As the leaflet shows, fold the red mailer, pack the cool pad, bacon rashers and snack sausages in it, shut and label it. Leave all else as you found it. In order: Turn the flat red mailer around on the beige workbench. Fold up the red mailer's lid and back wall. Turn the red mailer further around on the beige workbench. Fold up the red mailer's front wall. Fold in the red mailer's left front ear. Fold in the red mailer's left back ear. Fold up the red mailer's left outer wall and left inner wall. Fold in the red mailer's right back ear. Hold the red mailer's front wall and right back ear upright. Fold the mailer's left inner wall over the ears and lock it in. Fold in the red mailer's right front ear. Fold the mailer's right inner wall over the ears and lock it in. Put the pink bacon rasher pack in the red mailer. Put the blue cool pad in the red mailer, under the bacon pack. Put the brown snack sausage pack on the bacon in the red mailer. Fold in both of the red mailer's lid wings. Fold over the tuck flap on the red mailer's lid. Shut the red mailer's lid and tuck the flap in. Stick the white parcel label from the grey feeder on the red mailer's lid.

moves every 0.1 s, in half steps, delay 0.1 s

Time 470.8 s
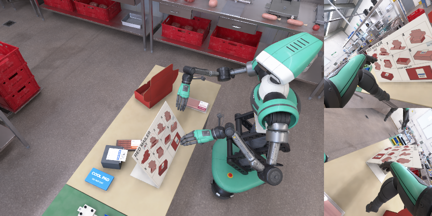C550 R540793506487599502483500401096t515478618i521615619m504616620r487616616l472613596e615781561 L542773415459591500591541504096t515516621i521392623m504390624r488389619l472392600e642786373

R586526592497526488500
R589524593496526486500
R587526590496526486500
R580524582496526486500
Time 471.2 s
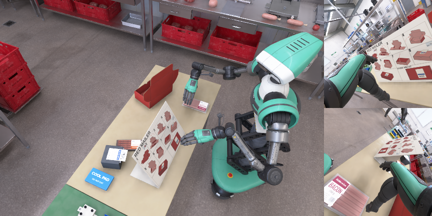C550 R557798525495600501465499406096t515478618i521615619m504616620r487616616l472613596e633790576 L543773415459591500591541504096t515516621i521392623m504390624r488389619l472392600e642786373

R550514554498516489500
R521504522
hold
hold
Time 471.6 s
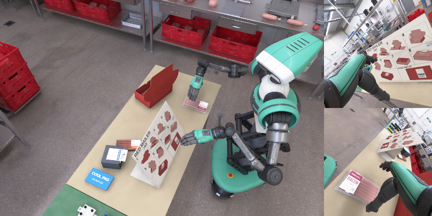C550 R564800531500600500459500409096t515478618i521615619m504616620r487616616l472613596e640791581 L542773415459591500591541504096t515516621i521392623m504390624r488389619l472392600e642786373

hold
hold
R508546502
R514592500
